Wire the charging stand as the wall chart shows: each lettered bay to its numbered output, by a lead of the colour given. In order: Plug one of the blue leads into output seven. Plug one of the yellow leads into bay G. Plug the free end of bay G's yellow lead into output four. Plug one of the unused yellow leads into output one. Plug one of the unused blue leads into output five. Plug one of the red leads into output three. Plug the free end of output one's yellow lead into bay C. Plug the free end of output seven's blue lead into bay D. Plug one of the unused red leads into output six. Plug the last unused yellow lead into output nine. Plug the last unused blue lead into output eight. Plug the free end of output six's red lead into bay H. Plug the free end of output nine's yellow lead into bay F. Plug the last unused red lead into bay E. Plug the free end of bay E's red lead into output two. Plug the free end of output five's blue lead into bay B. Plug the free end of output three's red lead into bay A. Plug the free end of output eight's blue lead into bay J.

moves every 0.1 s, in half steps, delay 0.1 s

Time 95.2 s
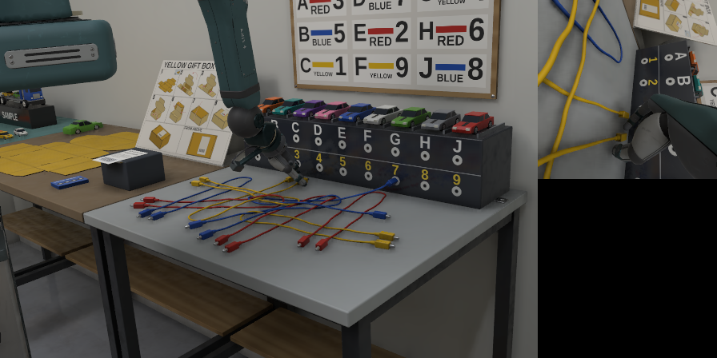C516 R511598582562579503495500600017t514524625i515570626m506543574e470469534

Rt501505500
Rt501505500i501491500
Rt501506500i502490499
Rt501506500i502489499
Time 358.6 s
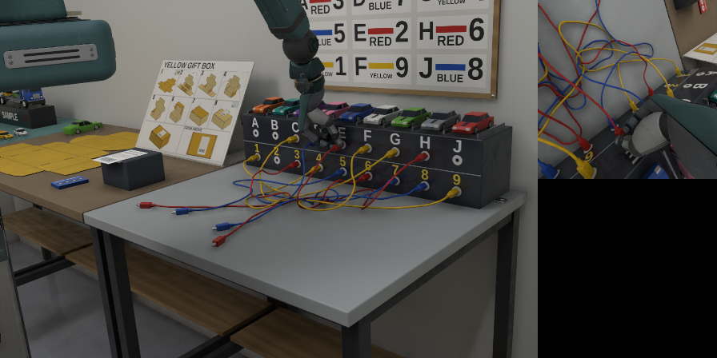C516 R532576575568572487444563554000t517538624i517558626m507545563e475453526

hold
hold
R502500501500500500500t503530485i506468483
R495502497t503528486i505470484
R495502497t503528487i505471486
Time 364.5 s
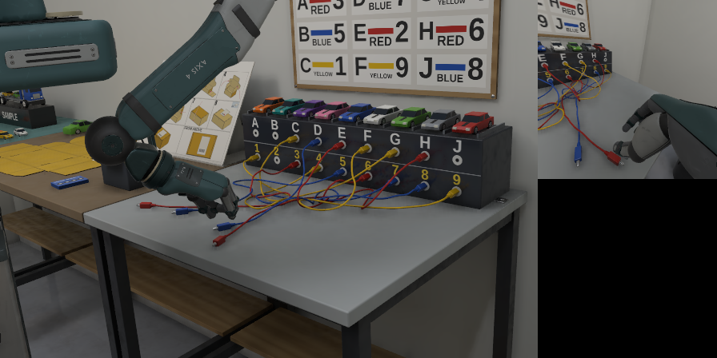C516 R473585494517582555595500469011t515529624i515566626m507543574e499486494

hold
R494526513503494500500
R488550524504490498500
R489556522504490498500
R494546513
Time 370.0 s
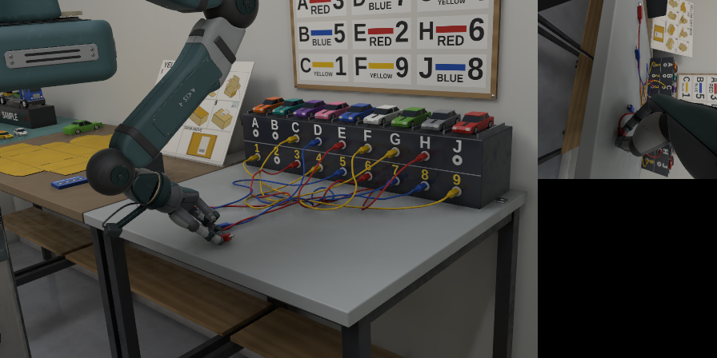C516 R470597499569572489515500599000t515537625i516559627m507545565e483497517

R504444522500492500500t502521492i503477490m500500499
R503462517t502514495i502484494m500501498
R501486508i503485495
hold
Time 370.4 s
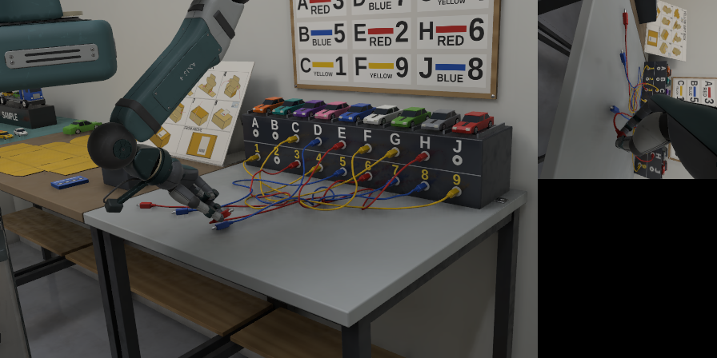C516 R470588503569572492512500599000t514536625i516557626m507545564e483487520

R500500500
hold
hold
R507498539490486503500
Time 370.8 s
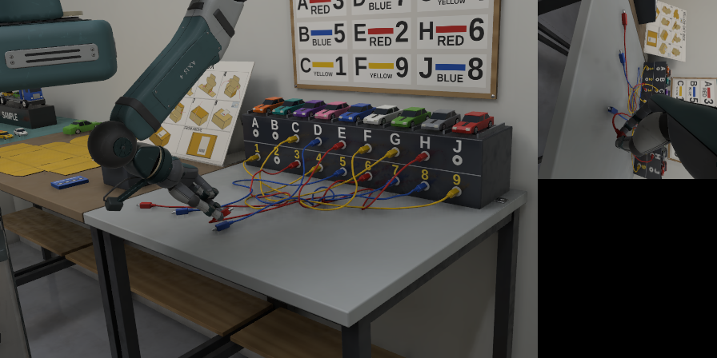C516 R470588503569572492512500599000t514537625i517558627m507545563e483486521

R514494578483472507500
R515492601479468509500t504516495i502483494
R514490602479470509500t504518493i502481492
R514490602479472509500t504521492i502478491
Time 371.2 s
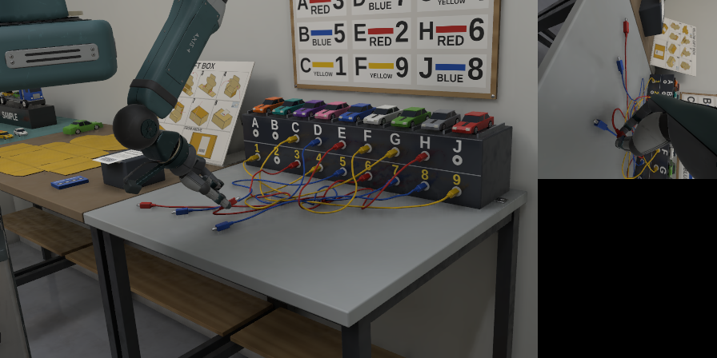C516 R473587518567574496494511599000t515537625i517558627m507545563e477471528

R512490604477472508500t504524491i503476490
R511494606478474507500t504526489i501474488
R511496606478476507500t509527488i496473486
R510500605480478508500t513526489
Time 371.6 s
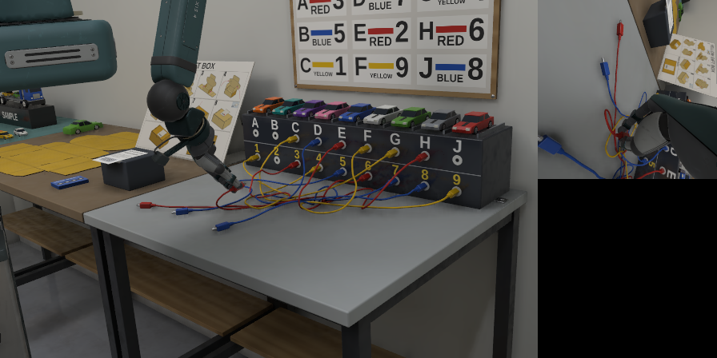C516 R476586539564577496474526593000t509539623i519556626m507545563e466451533

R510502605477480508500t515526489i503472487
R510504605478480507500t515527488i504473487
R511504606478480507500
R510506605478482507500
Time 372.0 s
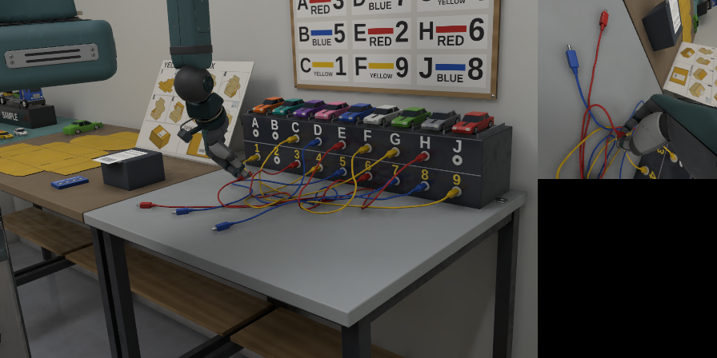C516 R479586561561579494460538583000t514537625i517557627m507545563e458444535

R510506605478482507500
R510508605478482507500
R511506603479482505500
R512508604479484505500t502528487
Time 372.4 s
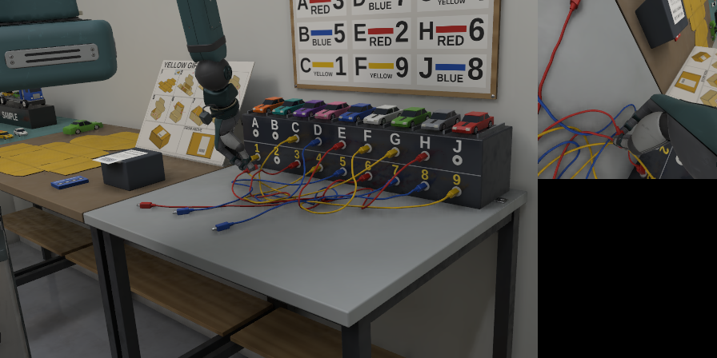C516 R482587579559580490449547572000t520537625i517557627m507545563e454448539

R518508600481486506500
R521512585484490506500
R527514570488494504500
R526514550
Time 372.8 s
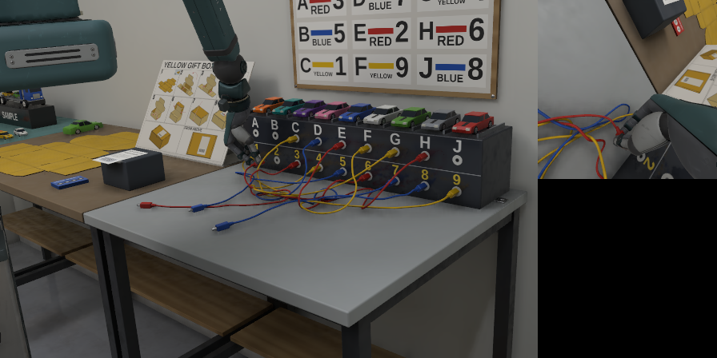C516 R486590600557580483440555558000t519537625i517557627m507545563e453461543

R525510534
R516506519
hold
R502500501503500500500
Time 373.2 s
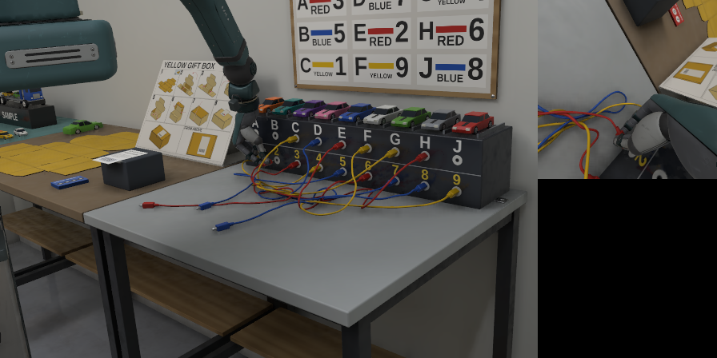C516 R490592606557580482439556557000t519537625i517557627m507545563e454472543

Rt500521492i503479491m500500499
Rt499514495i501486495
hold
hold
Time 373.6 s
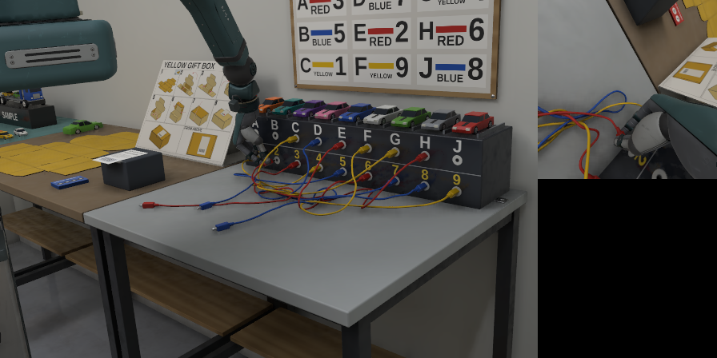C516 R490592607557580483440555557000t518537625i516558626m507546562e454472543

R500500500497496500500t501515495
R500500503489488502500
R502502504486480502500
R502502504486478502500
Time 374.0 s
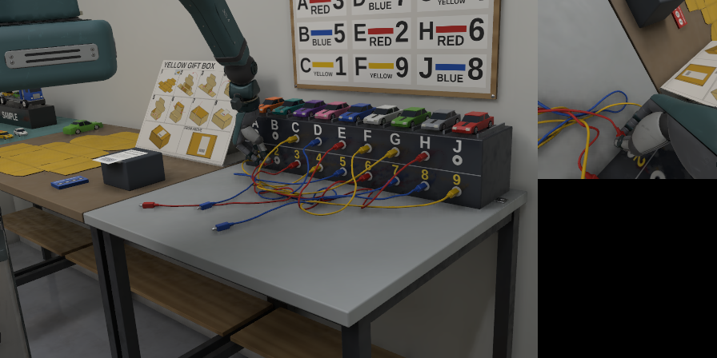C516 R490592607557580482436557551000t517536625i516558626m507546562e454474543

R503502502486478502500t501518494i503483494
R503502502485480504500t501515495i503486495
R503500502488484504500t501518494i503483494
Rt501516494i502484494
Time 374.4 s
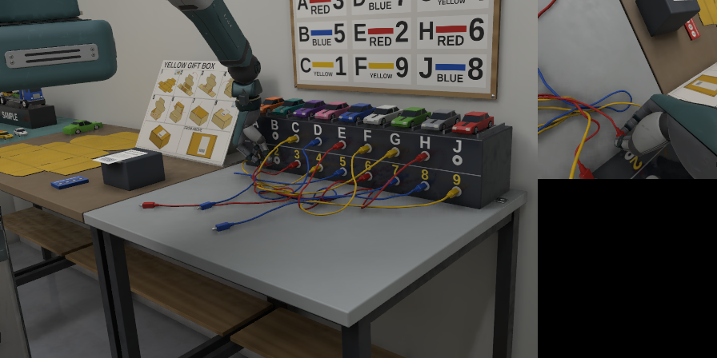C516 R491592607558579483429560537000t517536625i516558627m507546562e453481543

Rt501515495i502485495
Ri502485495
hold
hold
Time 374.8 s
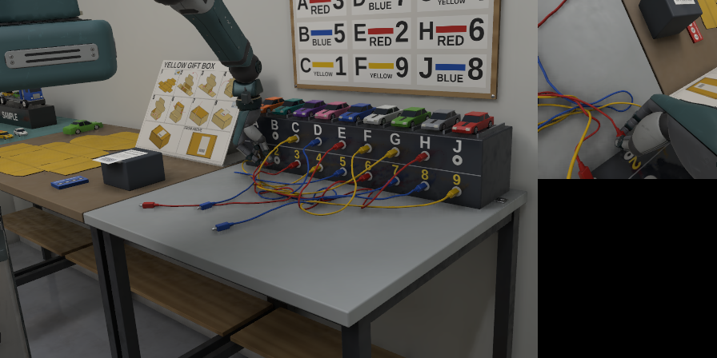C516 R491592608558579483427560533000t516536625i516558627m507545562e453483543

R500500500
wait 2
R500500500504504498500
R500500500510508497500
R501498498512512496500
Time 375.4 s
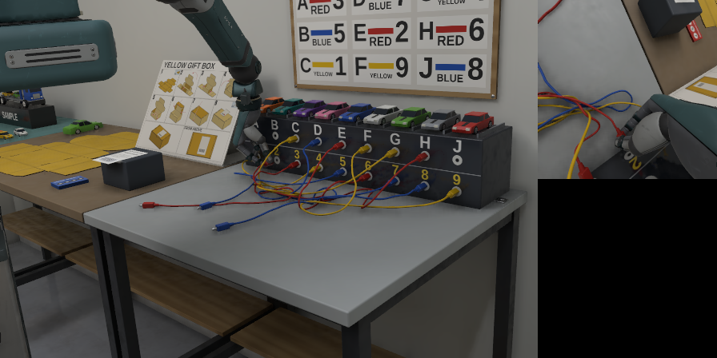C516 R491592608558579483428560534000t516536625i516558627m507545562e453483543

R500500497515514496500
R500500500512510496500
R503500502
R505500506
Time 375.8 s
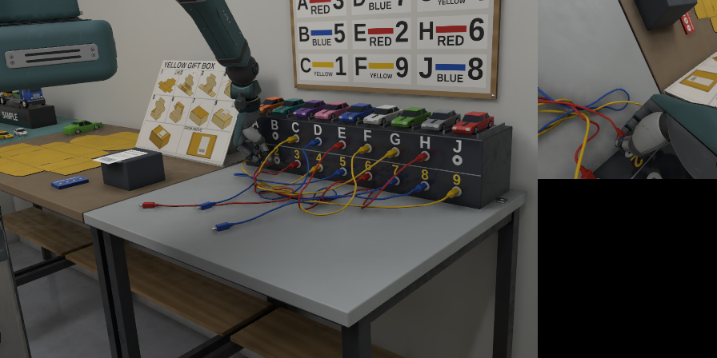C516 R491592608560579486433559546000t516536625i516558627m507545562e454476543

R509500509
R509500509
R509498509497498500500
hold
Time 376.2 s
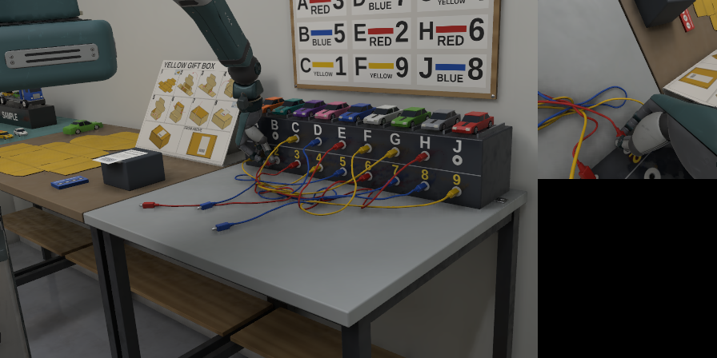C516 R493592609559579486433559545000t516537625i516558627m507545562e454478543

R505500503t500517494i503482494
Rt500520492i504480492
Rt500522491i504477490
Rt501526489i504474488
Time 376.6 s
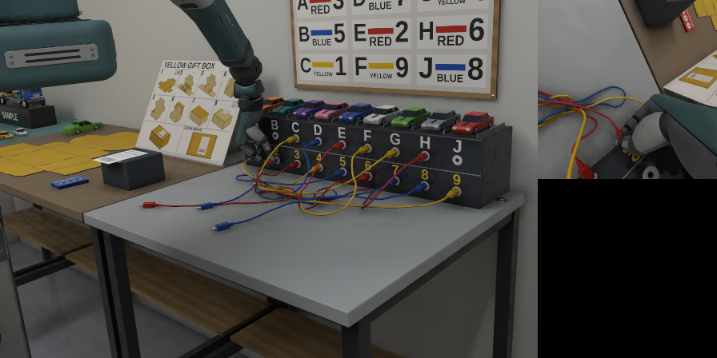C516 R493592609559579485432559544000t517537625i517558627m507545562e454480543

Rt501528488i502473487
Rt501525490i502475489
R499502502t500520492i502480492
R499504502503500500500t500516494i502484494
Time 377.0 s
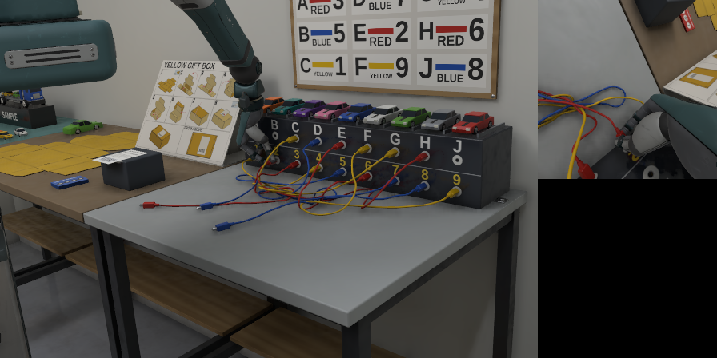C516 R493592609559579485432559544000t517537625i516557626m507545562e454480543

R500504500513500495500t500514495i502487495
R498502499525502488500t500512496i502489496
R498502496531502487500t499511497i502490497
R498502496530502489500t499509497i502490497m500500501
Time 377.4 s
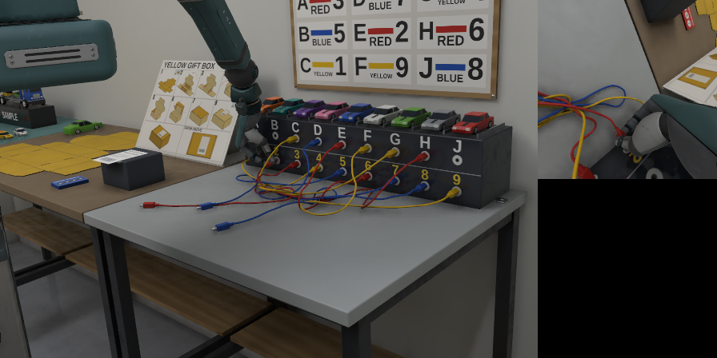C516 R493593609563577494436557552000t516536625i516558626m507545562e454475543

R498500499517502493500t499508498i501492498m500499502
R497500500507500497500m500499503
R499500502t500507498m500499503
hold
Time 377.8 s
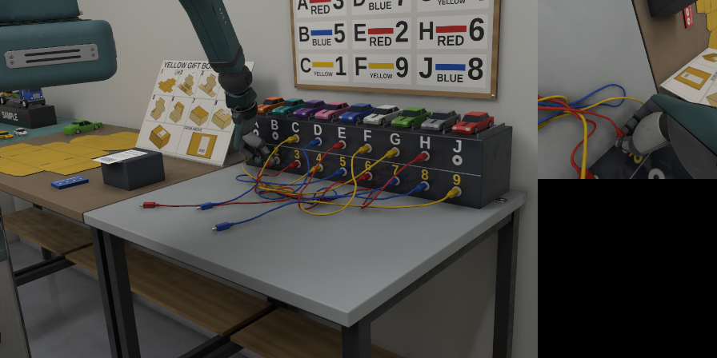C516 R493593609566575501439553558000t516536625i516558627m507544565e454469543

Rt500512496i501488496m500500502
Rt502523491i504478491
R502498501t503533484i506467483
R503496502492500504500t504536482i508464481m500500498
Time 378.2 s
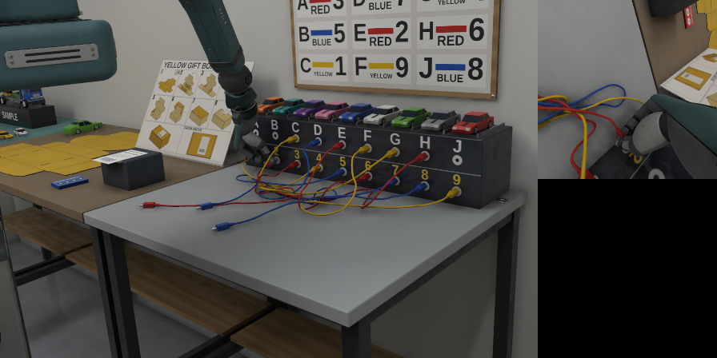C516 R493593609567575501439554558000t516537625i516557626m507544567e454469543

R504494505484498506500m500500497
R505494506480498508500
R507494507483498507500m500501498
R511496508487496505500
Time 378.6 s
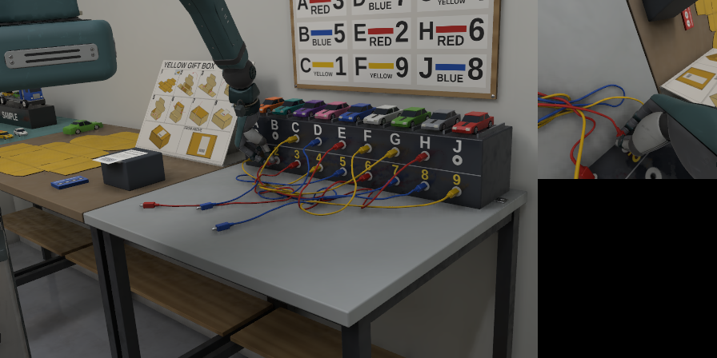C516 R493592609563577494436557552000t516537624i516557626m507544564e454472543

R513496509
R515498510497496500500
R514498512
R514498512498498499500
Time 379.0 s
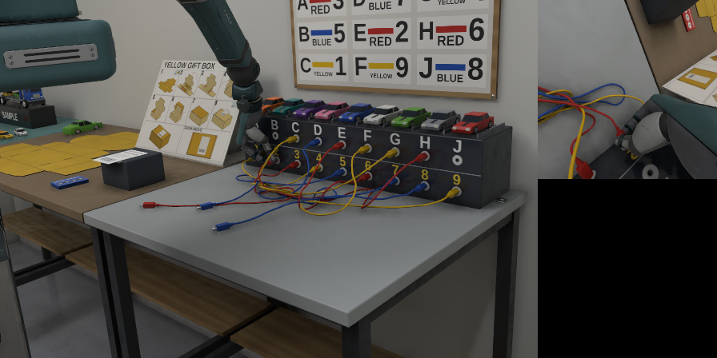C516 R494592610562578491434558547000t517538624i516557626m507545563e454476543

R515496510
R510498507500498500500
hold
Rt501534483i508463480m500500499
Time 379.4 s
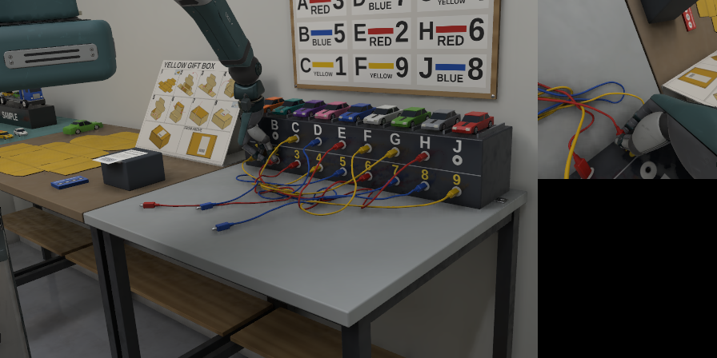C516 R494592611562578491433559546000t518538624i516558627m507545563e454478543

hold
R508498506t500533483i507464481
R502500501500500500500t500531484i507466482
R495502497t499530485i506467483
Rt499529486i506468484
Rt500529487i506469485
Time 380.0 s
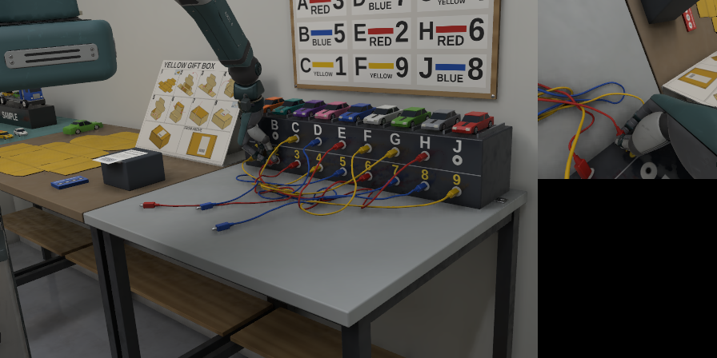C516 R494592611562578491433559546000t517538624i516558627m507545563e454477543

hold
Rt501528487i506470485
Ri506470486
hold
Rt500520492i504479491
R502500501t500506498i501494498
R502500504t500499500i500501500
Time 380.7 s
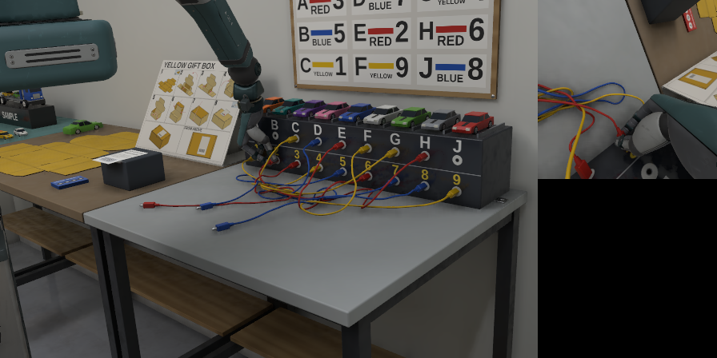C516 R494592610562578491433559546000t516537624i516558627m507545563e454477543

Rt500497500i500503500
R497496500t499495500i499505500m500500501
R482480495500498500500t499491499i499509498m500500502
R464462485503496500500i499506499m500499504
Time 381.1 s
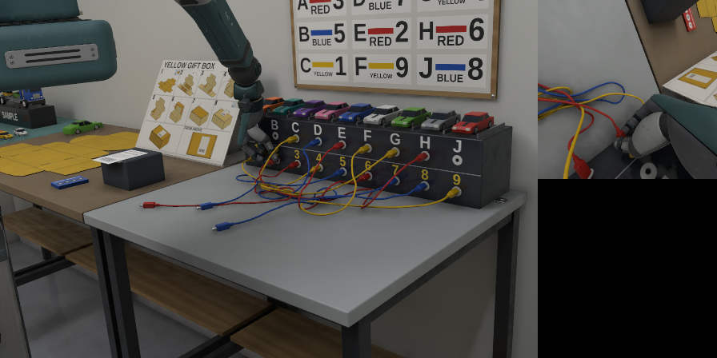C516 R494592611562578491433559545005t516534625i516561627m507545563e454477543

R452454461512502496500t499496500i500503499m500498508
R447454436521508495500t499500500m500499504
R445458415529514494500i500499500m500498505
R442464398536518494500t500501500i500499500m499499504
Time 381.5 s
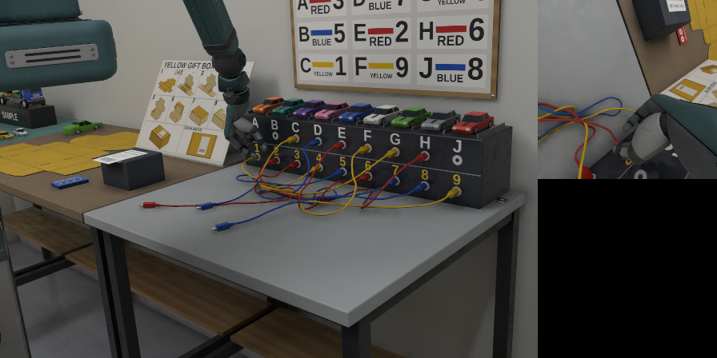C516 R486584604564577497435556551013t515527624i515567625m507544569e451457543

R442476388541520494500
R445486383542520495500
R449496381541518497500m500501501
R452504381543518498500m500501501
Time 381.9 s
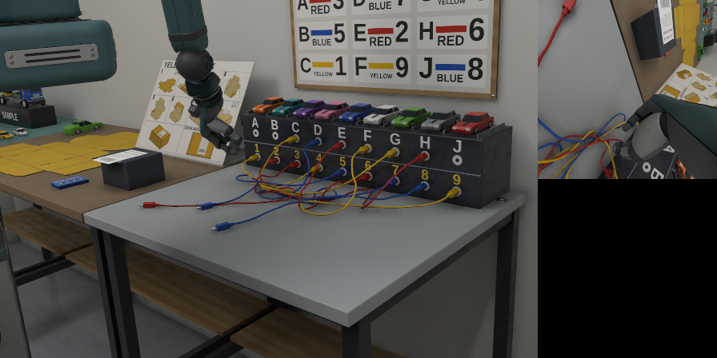C516 R475578586567574508444543570011t515528624i515566625m506542573e448440538

R454518382544518499500m500501501
R455532383544516499500
R459550398540514502500
R464566416533510501500
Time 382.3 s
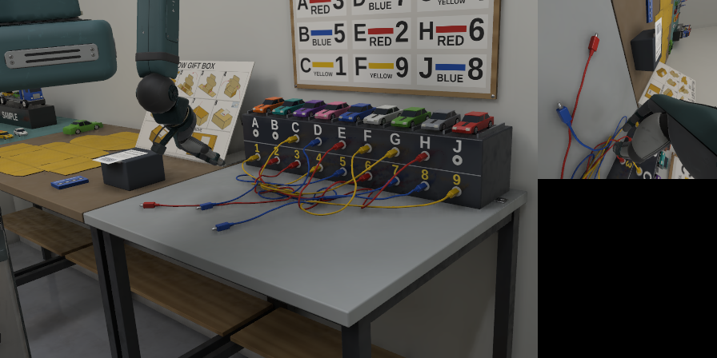C516 R464580560570568523455516588012t515528624i515566625m506543574e450450542

R477554445522506501500
R491528474
R499508494503500500500
hold
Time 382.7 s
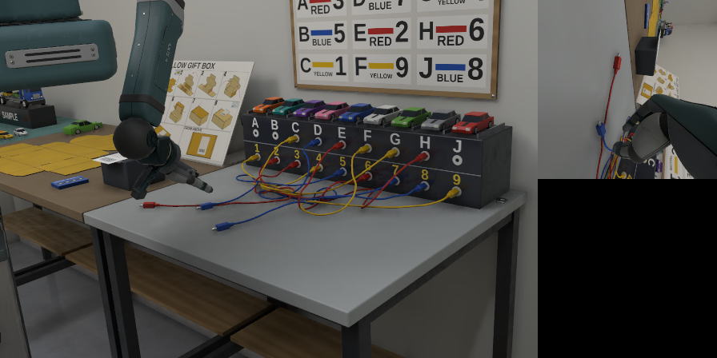C516 R459589549570564531460500592012t515528624i515566625m506543574e451473545

Rt500501500i500498500
R502516501t500504499i500496499
R503534502499502502500t500501500i500499500
R503540502t500504499i500496499
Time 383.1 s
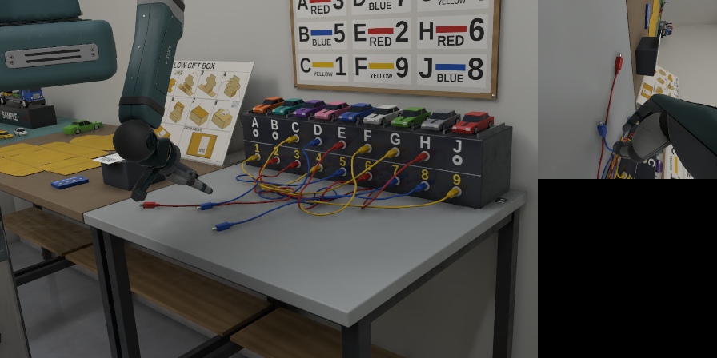C516 R459590549570564531460500592010t515529624i515564625m506543574e451474545

R502534501t501508498i501492498m500500497
R500526500t500499500i500501500m500500501
R498522499m500500501
R500514500t500494502
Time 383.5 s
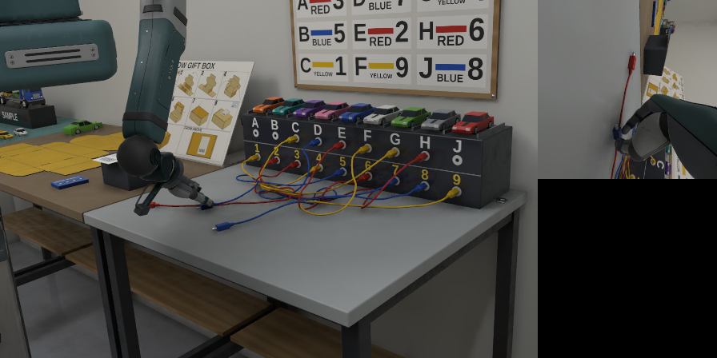C516 R459597549570565530460500592002t515534623i516559624m506543572e451481544

Rt500497501
Ri499504501
R500504500499500502500
Ri499504502
Rt501504500i500502501
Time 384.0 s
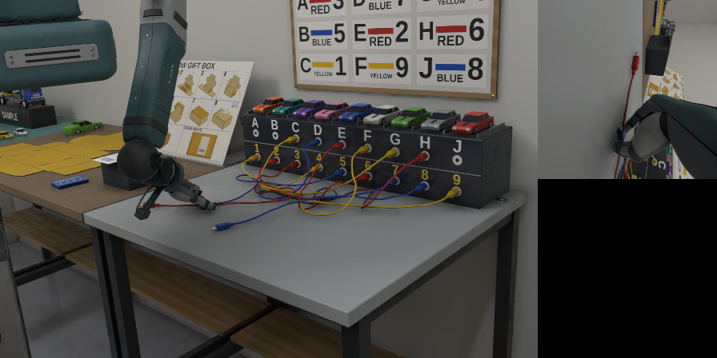C516 R459598549570564530461500592009t515529624i515562624m506543574e451482544

Rt500505500i500498501
Rt500505500i500497500
Rt500505500i500496500
R500506500t500505500i500495500
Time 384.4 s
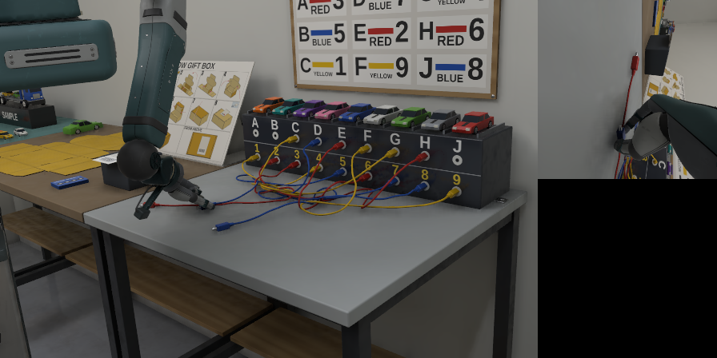C516 R459598549570565530461500592004t515533624i515561625m506543574e451482544

Rt500505500i501495500
Rt500502499i500497499
Rt501508498i501492498m500500498
Rt501509497i502491497m500500497
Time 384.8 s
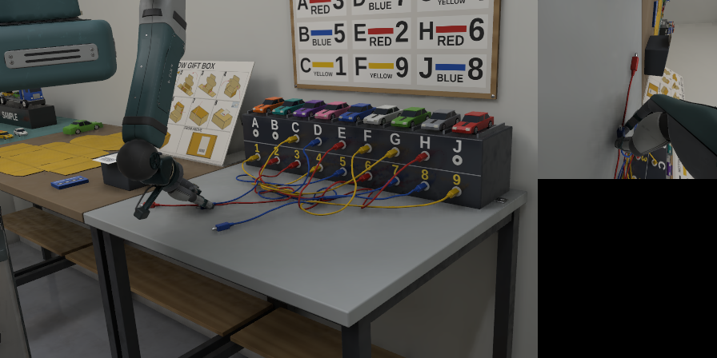C516 R459598549570565531460499592001t515535625i515559626m506543574e451482544

R504504501492510514500m500500497
R508502503486520534500m500500497
R507500505483530545500m500500497
R509502504485534546500m500500497
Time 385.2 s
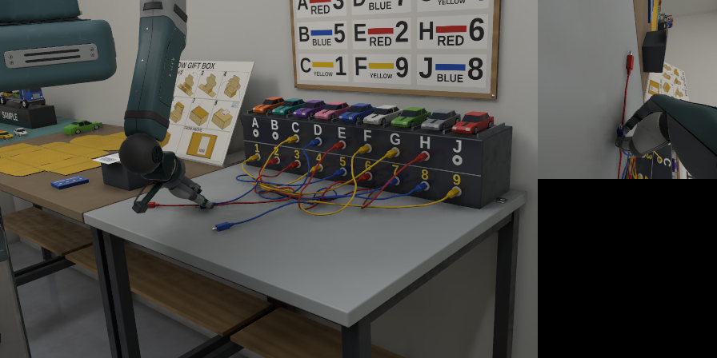C516 R459598549565572524466499594000t515537624i516559626m506544571e452477544

R509502501488538545500
R509504501491542545500m500500497
R509504501496544541500
R510506500500544539500
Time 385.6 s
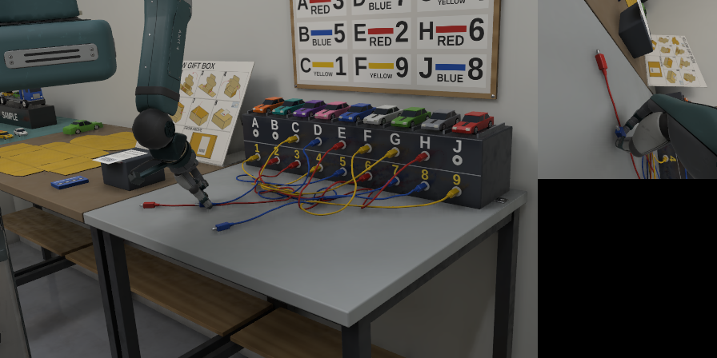C516 R459598550542591504492499600000t514537624i516559625m506544568e454464543

R510506497501546537500i501492498m500501498
R510506497504548537500
R510508497506548533500
R511508495509548533500
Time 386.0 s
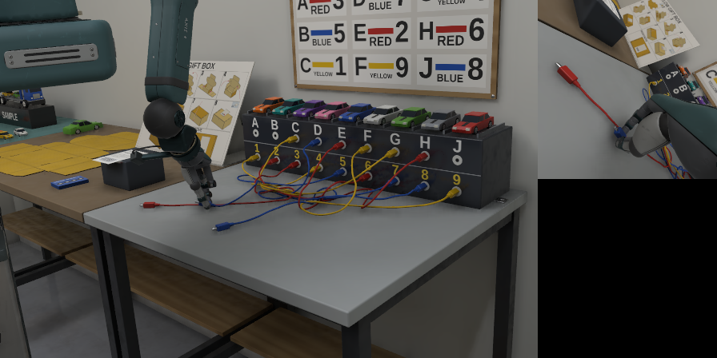C516 R460598550517598497524499597000t514536624i516558625m506545565e457460541

R510508492513550531500
R509508491515550530500
R507508490518548527500
R508508489520548527500
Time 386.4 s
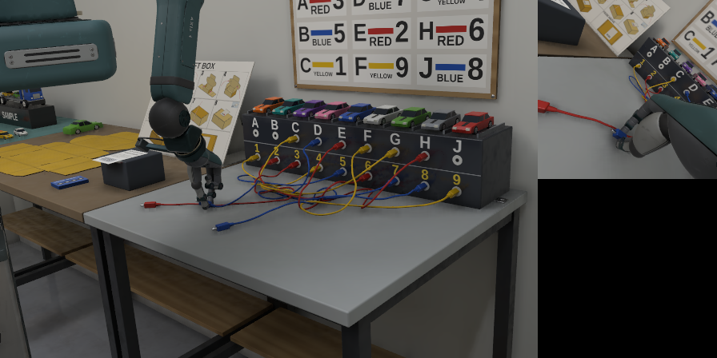C516 R460598550495600504555499583001t513536624i517558625m506545565e459460539

R506508487523548526500
R506510487526546526500
R504510488530544523500
R502512490533544523500
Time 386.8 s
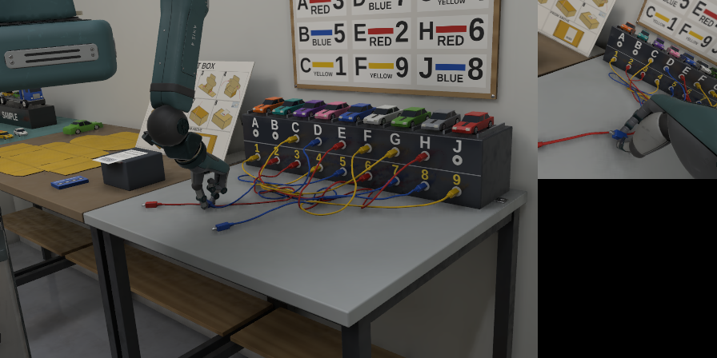C516 R460598549482595525579499561000t512536624i517558626m506545565e462464538

R501514488538540522500
R500514490541538519500
R500516490545534517500
R501516491547530516500
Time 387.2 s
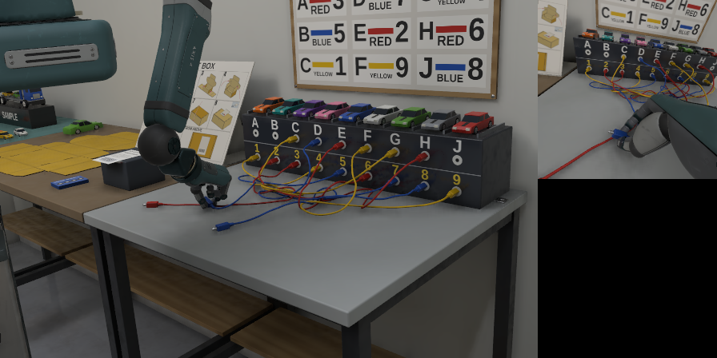C516 R461598549480582553593500536000t513538624i516560626m506545565e464475538

R500514493535520510500
hold
hold
hold
